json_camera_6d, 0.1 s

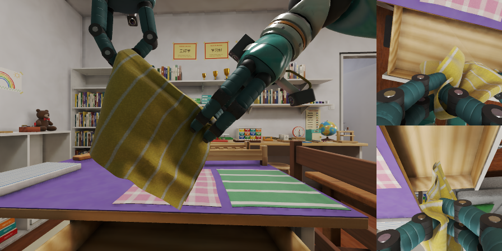R 25 2 223, -66 75 3, -6 -1 -100, 0, tips 0 -4 146, 12 5 147, -12 6 148. L -95 -92 233, 0 100 0, 99 0 12, 0, tips 0 5 145, 12 -1 147, -12 0 147. Base. Head 3 0. Camera 962, 0 -100 0
{"right": {"position": [0.025, 0.002, 0.223], "rotation": [0.746, 0.664, -0.049, -0.057, -0.009, -0.998], "gripper": 0.000, "thumb": [0.000, -0.004, 0.146], "index": [0.012, 0.005, 0.147], "middle": [-0.012, 0.006, 0.148]}, "left": {"position": [-0.095, -0.092, 0.233], "rotation": [-0.119, 0.002, 0.993, 0.993, 0.003, 0.119], "gripper": 0.000, "thumb": [0.000, 0.005, 0.145], "index": [0.012, -0.001, 0.147], "middle": [-0.012, 0.000, 0.147]}, "base": [0.000, 0.000, 0.000], "head": [0.050, -0.001]}

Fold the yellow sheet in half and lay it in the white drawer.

{"right": {"position": [0.031, 0.002, 0.223], "rotation": [0.791, 0.610, -0.049, -0.058, -0.005, -0.998], "gripper": 0.000, "thumb": [0.000, 0.025, 0.127], "index": [0.012, -0.016, 0.135], "middle": [-0.012, -0.019, 0.134]}, "left": {"position": [-0.099, -0.085, 0.233], "rotation": [-0.265, 0.002, 0.964, 0.964, 0.003, 0.265], "gripper": 0.000, "thumb": [0.000, -0.021, 0.128], "index": [0.012, 0.021, 0.134], "middle": [-0.012, 0.021, 0.134]}, "base": [0.000, 0.000, 0.000], "head": [0.050, 0.000]}
